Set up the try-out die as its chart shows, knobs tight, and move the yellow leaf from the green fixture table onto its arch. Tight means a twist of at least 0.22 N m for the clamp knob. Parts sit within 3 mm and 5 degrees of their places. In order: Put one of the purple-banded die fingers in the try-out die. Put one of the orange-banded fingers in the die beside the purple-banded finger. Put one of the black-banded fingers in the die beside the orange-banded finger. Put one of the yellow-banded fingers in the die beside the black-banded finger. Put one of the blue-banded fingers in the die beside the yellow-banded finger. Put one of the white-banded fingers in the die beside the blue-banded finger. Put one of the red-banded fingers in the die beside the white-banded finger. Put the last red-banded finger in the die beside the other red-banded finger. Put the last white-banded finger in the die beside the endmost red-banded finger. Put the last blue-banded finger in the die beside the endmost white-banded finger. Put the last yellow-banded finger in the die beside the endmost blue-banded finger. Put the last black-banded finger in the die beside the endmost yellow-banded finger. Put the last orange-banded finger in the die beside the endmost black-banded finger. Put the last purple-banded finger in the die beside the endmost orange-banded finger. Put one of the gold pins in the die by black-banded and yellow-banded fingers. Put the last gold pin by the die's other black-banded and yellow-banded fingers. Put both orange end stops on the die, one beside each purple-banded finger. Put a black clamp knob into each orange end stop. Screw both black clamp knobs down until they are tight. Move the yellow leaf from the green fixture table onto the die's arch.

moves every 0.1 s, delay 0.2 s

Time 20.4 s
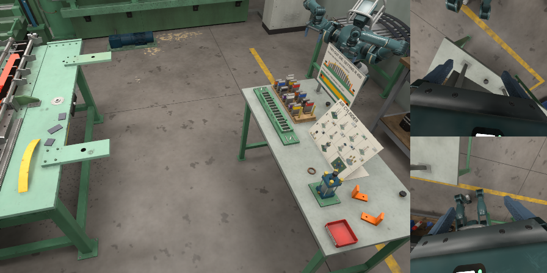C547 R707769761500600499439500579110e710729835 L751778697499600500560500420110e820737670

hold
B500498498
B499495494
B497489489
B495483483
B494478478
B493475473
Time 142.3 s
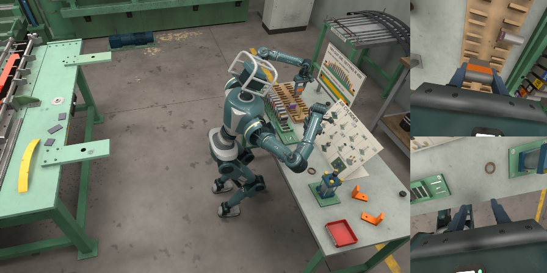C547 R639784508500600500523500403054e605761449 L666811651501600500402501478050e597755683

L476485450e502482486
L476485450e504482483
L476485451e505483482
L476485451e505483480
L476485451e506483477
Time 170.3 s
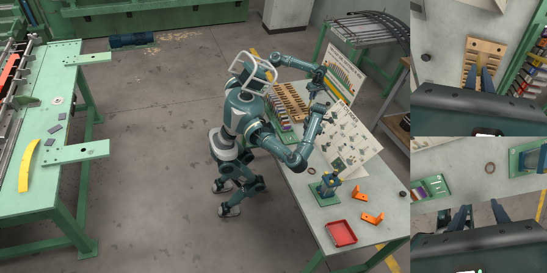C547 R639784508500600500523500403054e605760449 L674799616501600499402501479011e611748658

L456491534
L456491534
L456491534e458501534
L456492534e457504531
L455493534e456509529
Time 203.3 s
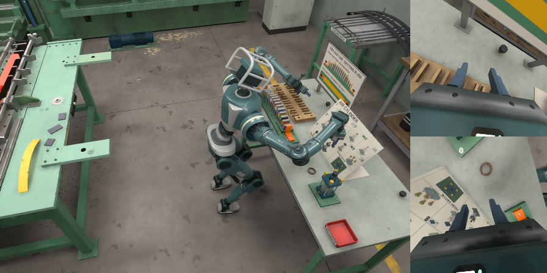C547 R671797506500600501402500517048e613765463 L687822655573567515536481408048e594761696

R518495471500505500500 L533507490509515493500
R515496475500504499500 L532506489508515493500
R513496478499504499500 L531506489508515493500
R510496484499503500500 L526505492507512494500
R507497489499502500500 L519504494505509495500
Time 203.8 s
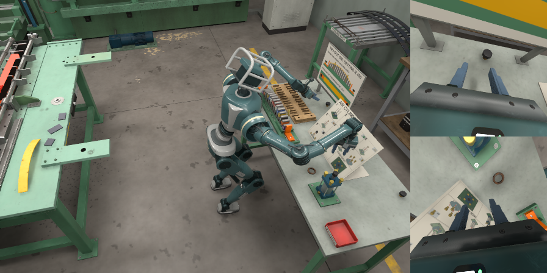C547 R680794491500600501403500526048e614765464 L705825648584555501506494400048e602766689

R504499493 L510502497502505497500
hold
hold
L500500501500500500500
hold
L501500500
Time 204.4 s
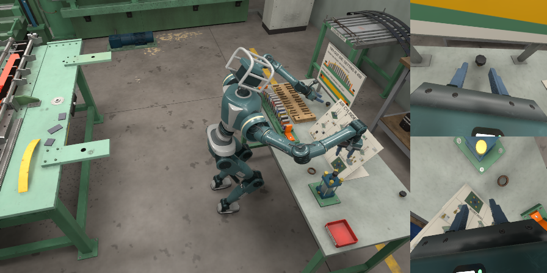C547 R683793487500600500404500528048e616764465 L712827646587550495495500400048e606771687

L505503498
L509506497
L514509495
L518511494501501499500
L520512496
L520511498
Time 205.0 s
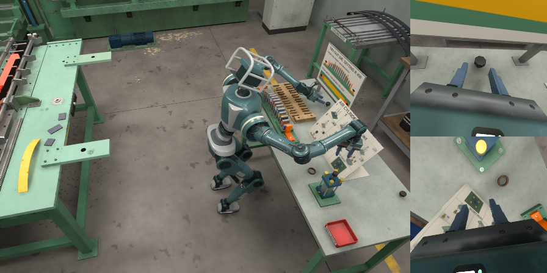C547 R683793487500600500404500528048e616764465 L716829645586550495494500400048e608773683

L517509499
L513508499
L508504500
hold
L500500500
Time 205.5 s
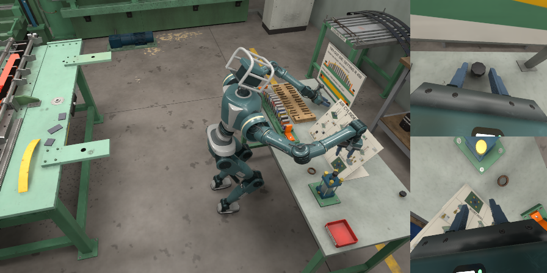C547 R683793487500600500404500528048e616764465 L725835643587549495494500400048e614779675

L500500500500500500460
L500500500500500500460
L500500500500500500460
L500500500500500500467
L499499500
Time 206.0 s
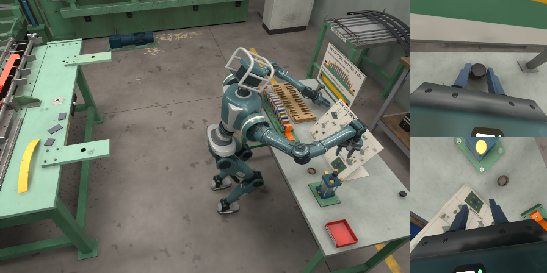C547 R683793487500600500404500528048e616764465 L726835643587549495494501400033e615779674

L497495500e498493502
L494490501e495489506
L484488501e490489515
L475489501e485490522
L474492502e485492521
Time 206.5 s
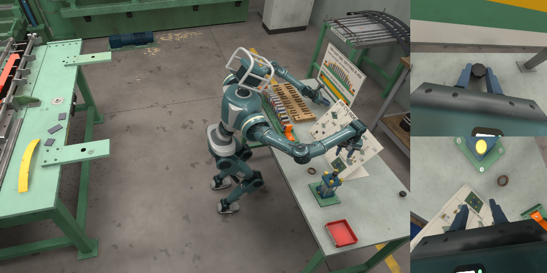C547 R683793487500600500404500528048e616764465 L725833643587549495494501400032e614777676

L479493502e487494517
L483495503e488494514
L484496507499501500500
L477495515499502500500e478502525
L467491522500504500500e466500534
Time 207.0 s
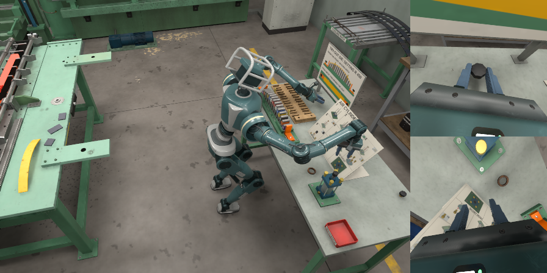C547 R683793487500600500404500528048e616764465 L713829645587549495494501400032e607773686

L460489526500505500500e458500537
L457488527500505500500e453500535
L456489528500505501500e449502532
L457489528500505501500e446502528
L457488528500505500500e446500522
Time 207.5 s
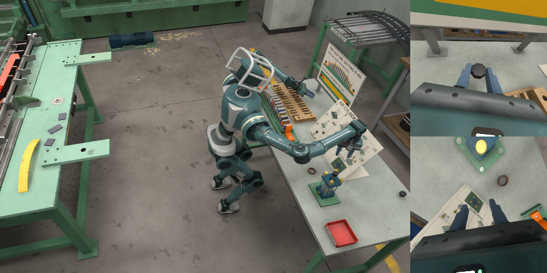C547 R683793487500600500404500528048e616764465 L695824656587549489487500401032e588773703

L456489528500505500500e443502518
L456489528500505500500e442507513
Re499497500 L457488528499504501500e441514508
L457488527499505501500e441521504
L457488528500505500500
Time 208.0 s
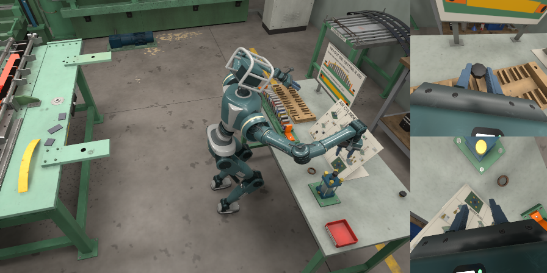C547 R683793487500600500404500528048e616764465 L671818672585549482478501402032e557775714

L457488528500505500500
R500500500 L457488528500505500500
L457488528500505500500
L456488528500506500500
L458488527500506500500
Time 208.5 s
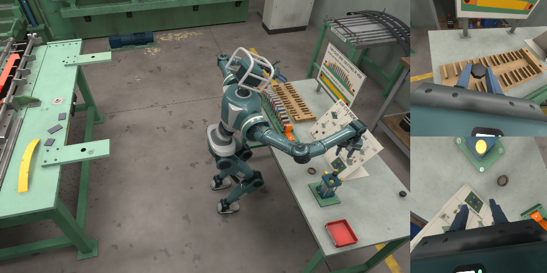C547 R683793487500600500404500528048e615763465 L647811687583550475471500404032e527788713

L462489525500505500500
L471492519
L481495513499502500500
L491497507e498506497
Le500504499
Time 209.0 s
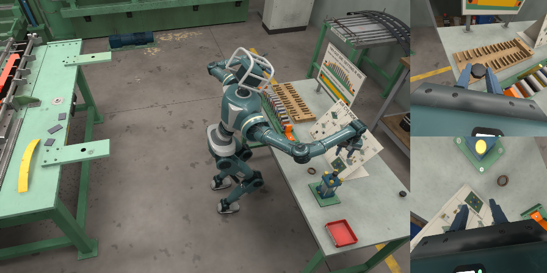C547 R683793487500600500404500528048e615763465 L626805701581549468463501407032e510798705

hold
hold
L500500500
B500499501
B499496503
B498492506
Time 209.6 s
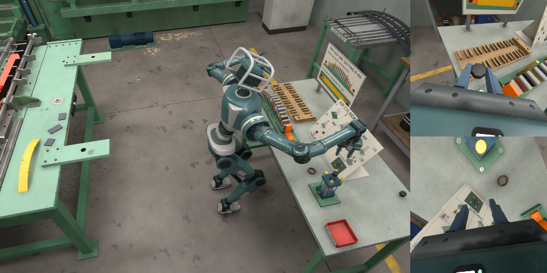C547 R683793487500600500404500528048e615763465 L624805702581549467462500408032e509800704

B496488508
B496485510
B495482512
B494479515
B494476517
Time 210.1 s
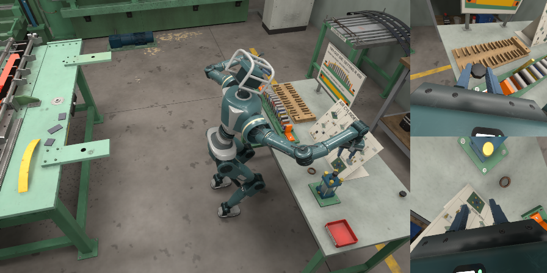C547 R685793485500600500403500526048e618763462 L620805699581549469464500407032e506800698

B493474518
B492472520
B492469522
B492467523
B491465524
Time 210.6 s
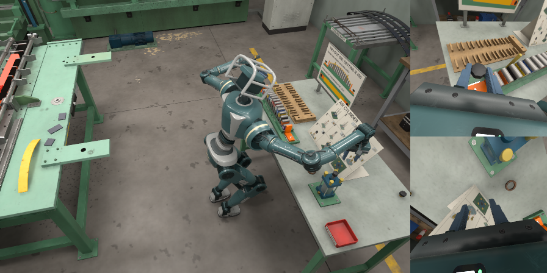C547 R691793480500600500402500519048e625763453 L611805689583549475471500404032e498800681

B490463526
B490463527
B491462527
B491461527
B490461527
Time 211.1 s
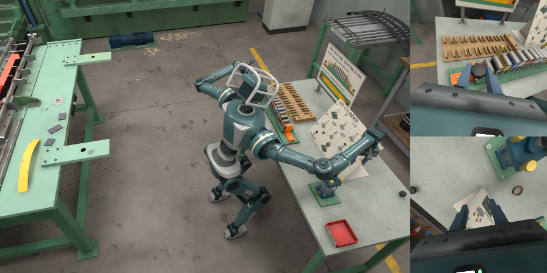C547 R700793474500600500400500509048e636763441 L600805674585549483481500402032e488800656

B489461527
B490461528
B490461527
B491463526
B491464525
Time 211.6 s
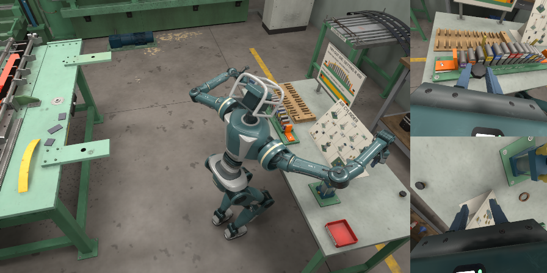C547 R710793469500600500400500499048e650763429 L589805657587549492491500400032e480800628

B491466524
B491468523
B492469522
B493472520
B493474518
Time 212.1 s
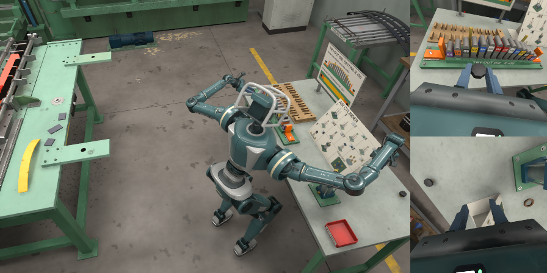C547 R719793465500600500401500490048e663763420 L582805641587549500500500400032e476800601

B494477516
B494480514
B495483512
B496486510
B497489508
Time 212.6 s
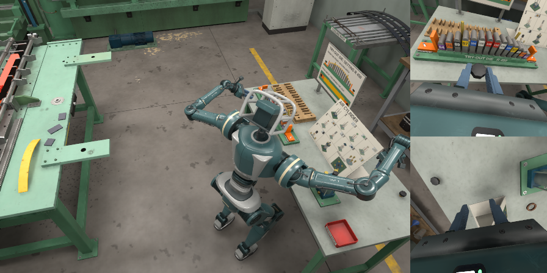C547 R726793462500600500401500483048e673763414 L578805630587549506506500400032e474800583

B498493505
B499496503
hold
hold
B500499501
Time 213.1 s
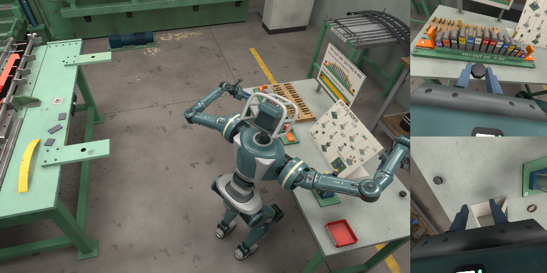C547 R728793462500600500402500481048e677763412 L576805626587549508509500400032e474800575

B499497502
B499496503
B499495503
B499494503
B498494504
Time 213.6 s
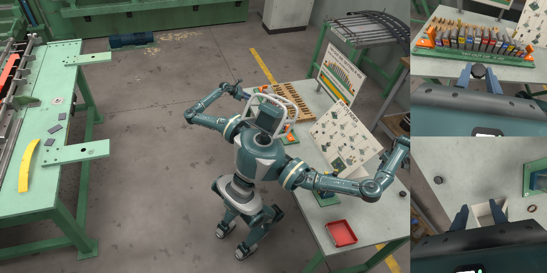C547 R729793462500600500402500481048e678763411 L576805625587549508509500400032e474800574

B498493505
B498493505
B498492506
B497492506
B497491506
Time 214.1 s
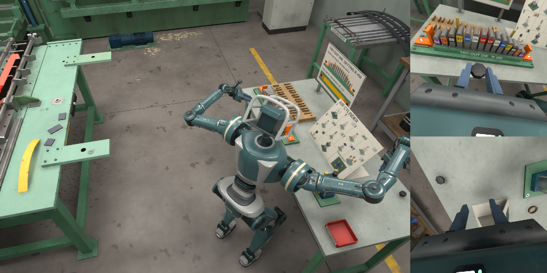C547 R731793461500600500402500479048e681763410 L575805622587549509511500401032e474800569

B497491506
B498490507
B498490508
B497490508
B497490507
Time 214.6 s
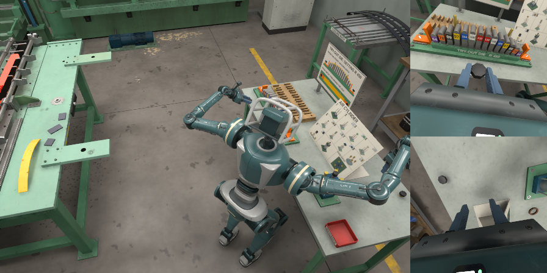C547 R733793460501600500403500477048e685763408 L574805617586549512513500401032e474800562

B497489507
B497489507
B497490507
B497490507
B497490507
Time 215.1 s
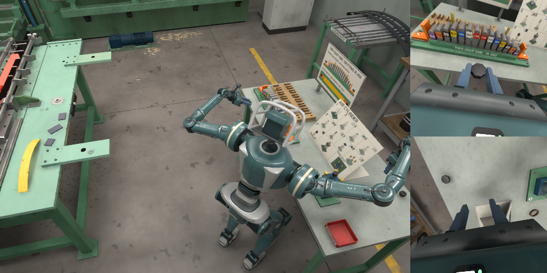C547 R736793460500600500403500474048e689763406 L572805612586549514516500401032e474800554

B498491507
B498491506
B498492506
B498492506
B498493505
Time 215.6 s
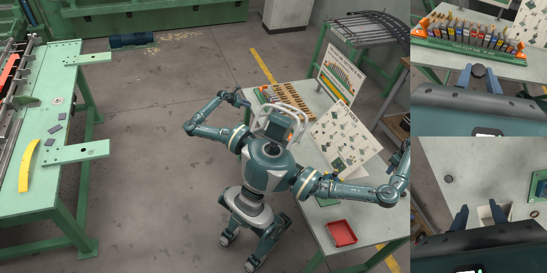C547 R739793459500600500404500471048e693763405 L571805608586549516519500402032e475800547

B498493504
B498494504
B498495504
B499496503
B499497502
